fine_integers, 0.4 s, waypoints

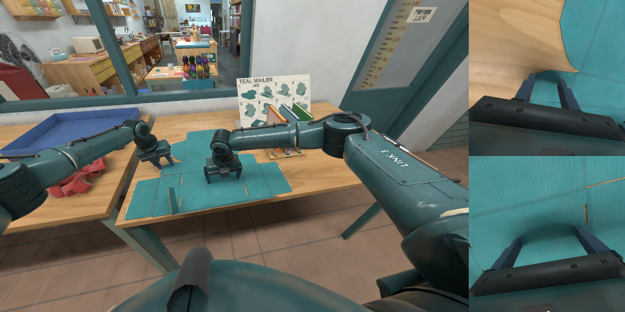R 522 -55 17, 19 0 -98, 1 -100 0, 106. L 644 178 21, 18 -16 -97, 1 -99 16, 46. Base. Head -11 41. Camera 110 -16 493, 74 -15 -66, -20 -98 0
52216,-5496,1657,-31268,-90,-2969,10584,64431,17847,2131,29682,435,2693,4576,0,0,0,-1990,7191

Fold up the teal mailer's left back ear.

52113,-5531,659,-31224,-153,-2900,10600,64369,16649,6039,25979,689,2266,4461,-6,-5,1,-1979,7187
